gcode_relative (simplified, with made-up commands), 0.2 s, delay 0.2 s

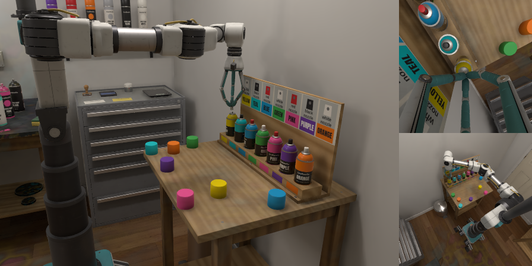R 701 20 1035, -1 0 -100, -49 87 1, 1, tips 0 -5 198, 7 4 199, -7 4 199. Base. Camera 50 -1131 1364, 38 87 -33, 92 -40 1

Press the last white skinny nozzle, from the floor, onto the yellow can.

G91 G1 X-0.5 Y-0.5 Z-0.8 A-0.2 B0.0 C-0.4 S0.0
